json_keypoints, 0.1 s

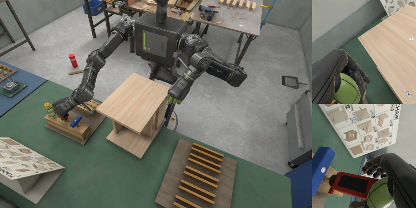R 667 -292 994, -17 -69 -70, 97 -26 1, 68, tips 15 5 124, 21 88 126, 4 88 125, -13 88 121, -27 90 109. L 455 246 1153, -4 -21 -98, -98 21 -1, 0, tips 21 -44 80, 18 -48 125, 7 -44 74, -10 -40 67, -22 -39 59. Base. Camera 995 379 1778, -60 -22 -77, -41 91 6
{"right": {"points": [688.1, -209.1, 1077.9, 624.8, -280.9, 993.3, 709.6, -303.3, 994.3], "thumb": [15.0, 5.4, 124.4], "index": [20.5, 88.2, 125.7], "middle": [3.8, 88.0, 125.4], "ring": [-13.0, 88.0, 121.3], "little": [-27.4, 90.0, 108.6]}, "left": {"points": [459.7, 271.1, 1270.5, 445.4, 247.9, 1153.2, 464.9, 243.7, 1153.4], "thumb": [20.7, -44.0, 80.2], "index": [17.5, -47.8, 124.5], "middle": [6.6, -43.9, 74.2], "ring": [-10.1, -39.8, 66.5], "little": [-22.1, -38.9, 59.4]}, "base": [0.0, 0.0, 0.000]}

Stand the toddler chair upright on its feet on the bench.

{"right": {"points": [689.8, -203.5, 1088.3, 626.5, -275.3, 1003.7, 711.3, -297.8, 1004.7], "thumb": [15.1, 5.5, 124.4], "index": [20.5, 88.1, 125.7], "middle": [3.9, 88.2, 125.4], "ring": [-13.0, 88.2, 121.3], "little": [-27.1, 90.1, 108.3]}, "left": {"points": [459.8, 271.1, 1270.5, 445.4, 247.9, 1153.2, 465.0, 243.7, 1153.3], "thumb": [20.9, -44.8, 80.7], "index": [16.8, -48.4, 124.1], "middle": [6.6, -43.9, 74.1], "ring": [-10.2, -39.8, 66.4], "little": [-21.9, -39.0, 59.8]}}
